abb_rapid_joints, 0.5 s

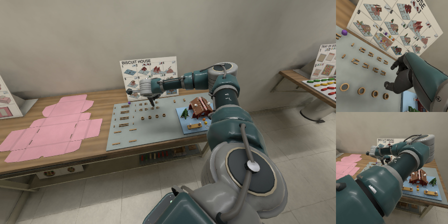R joints 87 61 -104 99 46 -76 90, 574 -358 112, -5 -9 -100, 74 -67 2, 25, tips 15 19 125, 15 75 125, 6 43 74, -10 40 66, -22 39 60. Torso joints 713. Base. Head -43 49. Camera 111 -59 631, 48 -45 -75, -68 -73 0
MoveAbsJ [87.0,61.0,-104.1,98.8,45.6,-76.1,90.0], vmax, fine, tool0;
g_MoveTo 24.8;
Set_thumb [15.3,19.1,124.7];
Set_index [15.3,74.7,125.3];
Set_middle [6.4,43.1,73.8];
Set_ring [-10.1,40.3,65.9];
Set_little [-21.7,38.7,59.9];
Set_torso [712.5];
Set_base [0.0,0.0,0.0];
Set_head [-43.0,48.7];

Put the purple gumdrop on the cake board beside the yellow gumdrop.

MoveAbsJ [85.2,44.7,-103.8,74.3,51.8,-57.0,64.7], vmax, fine, tool0;
g_MoveTo 24.6;
Set_thumb [15.5,19.0,124.7];
Set_middle [6.4,43.2,73.8];
Set_ring [-10.2,40.2,65.9];
Set_little [-21.4,38.7,59.9];
Set_torso [710.5];
Set_head [-42.9,48.7];
